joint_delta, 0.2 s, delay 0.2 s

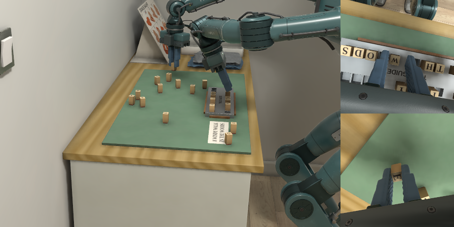R joints 95 20 -124 47 -63 70 143, 622 -236 54, 1 2 -100, -84 55 0, 15. L joints 82 13 -95 76 107 -94 -118, 416 28 61, -43 1 -90, 1 100 0, 27. Torso joints 245. Base. Camera 434 1583 562, 10 -93 -36, -99 -12 2

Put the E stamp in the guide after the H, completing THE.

R555521512592485520417496 L544674489694454535526500 T502 B500500500
